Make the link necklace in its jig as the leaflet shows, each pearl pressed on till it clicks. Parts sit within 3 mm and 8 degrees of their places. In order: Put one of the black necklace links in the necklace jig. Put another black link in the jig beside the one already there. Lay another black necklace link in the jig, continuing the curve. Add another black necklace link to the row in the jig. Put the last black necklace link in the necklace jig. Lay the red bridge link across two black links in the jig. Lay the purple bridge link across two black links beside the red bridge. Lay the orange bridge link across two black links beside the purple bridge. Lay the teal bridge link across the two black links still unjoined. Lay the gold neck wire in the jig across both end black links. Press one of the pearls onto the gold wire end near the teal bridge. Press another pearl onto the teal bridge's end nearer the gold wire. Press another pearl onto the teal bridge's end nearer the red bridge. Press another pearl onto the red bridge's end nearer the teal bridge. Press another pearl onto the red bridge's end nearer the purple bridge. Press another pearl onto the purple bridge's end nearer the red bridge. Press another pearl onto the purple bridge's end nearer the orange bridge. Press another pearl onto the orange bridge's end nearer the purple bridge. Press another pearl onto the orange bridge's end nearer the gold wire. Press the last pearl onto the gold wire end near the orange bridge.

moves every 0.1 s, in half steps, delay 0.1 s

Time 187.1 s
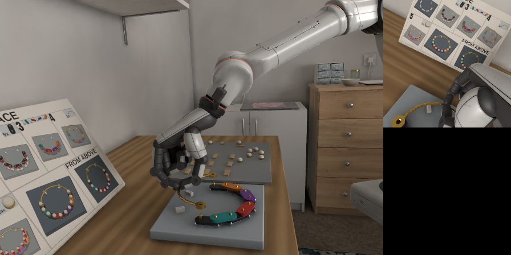C513 R491570400500598479404505526000t525556655i528575657m509564589r485561579l469560572e621476430

hold
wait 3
R500500503
hold
Rt504520488
hold
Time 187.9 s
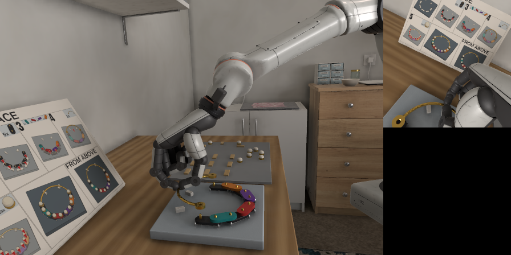C513 R490570400499598479404505526000t525556655i528575657m509564589r485561579l469560572e621476430

hold
R503506503
R504512504501502501500
R504514504
R503512503501502501500
R503512503501502499500
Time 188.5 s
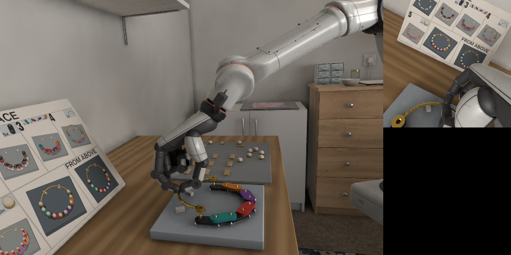C513 R491573401499598479404504527000t525556655i528575657m509564589r485561579l469560572e621476430

R503510500
R503508500
R501508501
R501510501
R501510501
